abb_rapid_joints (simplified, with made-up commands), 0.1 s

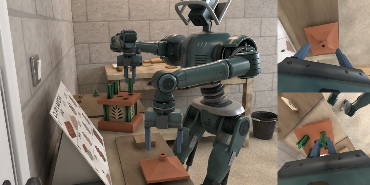R joints 98 37 -82 110 100 -99 34, 407 -123 215, 0 0 -100, -64 77 0, 22. L joints 93 41 -101 59 -83 84 -120, 589 351 103, 1 0 -100, -68 73 -1, 84. Torso joints 394. Base. Camera 1089 965 479, -54 -81 -24, -83 56 -3
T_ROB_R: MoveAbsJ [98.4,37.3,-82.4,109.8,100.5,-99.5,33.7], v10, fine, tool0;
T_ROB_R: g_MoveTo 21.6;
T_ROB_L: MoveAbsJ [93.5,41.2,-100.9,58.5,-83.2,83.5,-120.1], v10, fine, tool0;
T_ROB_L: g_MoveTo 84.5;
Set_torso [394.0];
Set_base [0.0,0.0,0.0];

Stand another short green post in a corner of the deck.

T_ROB_R: MoveAbsJ [97.8,37.9,-82.7,110.2,99.8,-99.1,33.4], v40, fine, tool0;
T_ROB_R: g_MoveTo 15.7;
